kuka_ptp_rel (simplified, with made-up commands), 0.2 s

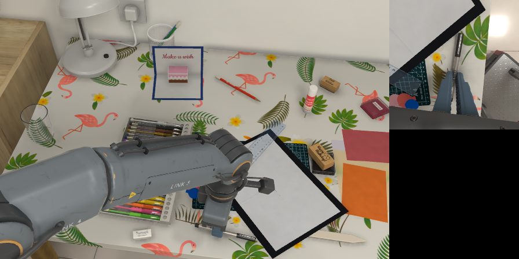R joints 6 9 115 0 57 55, 597 -50 767, 0 0 -100, -87 -49 0, 8. Torso joints 347. Camera 244 -326 1649, 45 45 -77, 70 -71 0

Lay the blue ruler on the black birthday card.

PTP_REL {A1 -0.05, A2 -0.61, A3 0.78, A4 0.00, A5 -0.17, A6 0.05}
GRIP(5.7)
